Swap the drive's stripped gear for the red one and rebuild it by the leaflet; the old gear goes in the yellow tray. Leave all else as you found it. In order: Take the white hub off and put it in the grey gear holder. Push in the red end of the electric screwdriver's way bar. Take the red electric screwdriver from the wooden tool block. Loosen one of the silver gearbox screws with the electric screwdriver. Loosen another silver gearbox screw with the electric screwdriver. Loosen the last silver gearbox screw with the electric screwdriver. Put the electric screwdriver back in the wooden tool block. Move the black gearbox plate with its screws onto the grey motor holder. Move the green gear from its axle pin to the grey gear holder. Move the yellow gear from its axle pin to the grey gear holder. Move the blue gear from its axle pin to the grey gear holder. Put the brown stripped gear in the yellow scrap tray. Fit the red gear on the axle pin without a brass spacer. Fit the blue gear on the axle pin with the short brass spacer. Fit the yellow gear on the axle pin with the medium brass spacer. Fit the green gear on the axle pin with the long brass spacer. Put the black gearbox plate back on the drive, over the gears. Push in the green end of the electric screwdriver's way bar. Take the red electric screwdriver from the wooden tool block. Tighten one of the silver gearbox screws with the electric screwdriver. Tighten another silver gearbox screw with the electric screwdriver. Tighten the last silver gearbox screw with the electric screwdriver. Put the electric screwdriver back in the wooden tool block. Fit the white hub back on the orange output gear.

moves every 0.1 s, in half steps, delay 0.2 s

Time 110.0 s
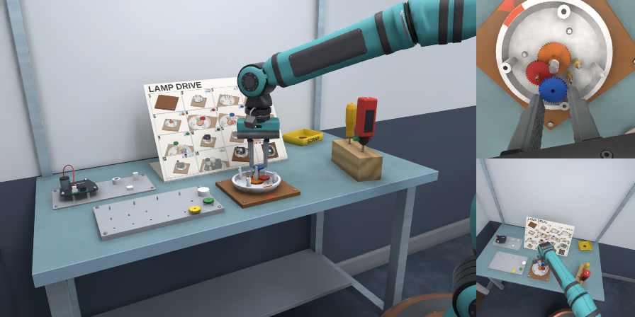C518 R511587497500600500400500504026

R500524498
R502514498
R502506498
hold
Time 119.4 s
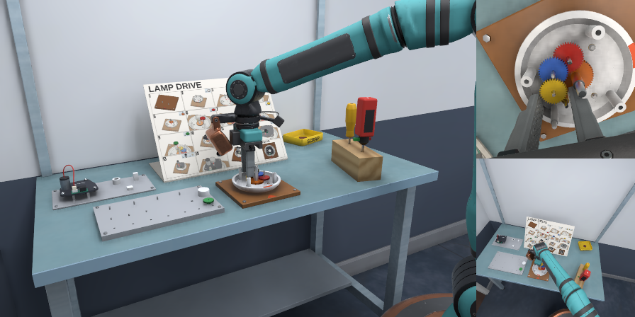C518 R504591493500600500529500404030

R499440496
R496436493500502500500
R484452478
R465472456500504500500
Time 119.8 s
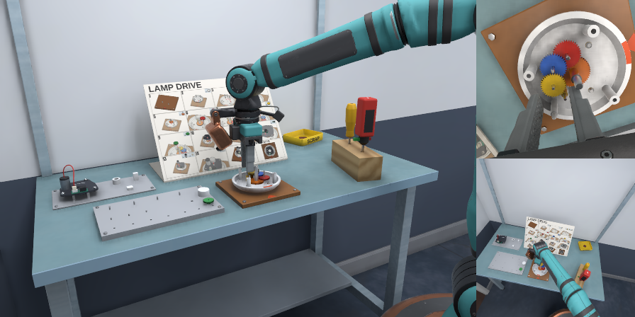C518 R504585493500600500529500404030

R446494430500504500500
R430510409500504500500
R423522397500504500500
R419530393500504500500
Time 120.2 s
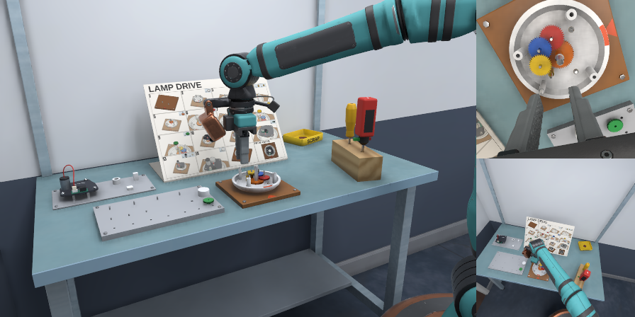C518 R497581486500600500527500404030

R424532399499506502500
R432530412499506502500
R452520436
R474512465
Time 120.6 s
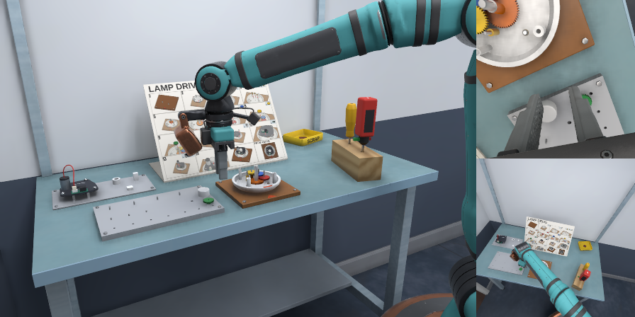C518 R484586469500600500524500403030

hold
hold
hold
R502520499
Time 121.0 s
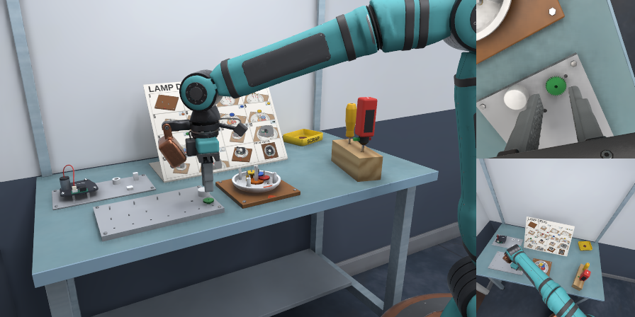C518 R479588462500600500523500403030

R502540499
R502550499
R500540500
R502524500
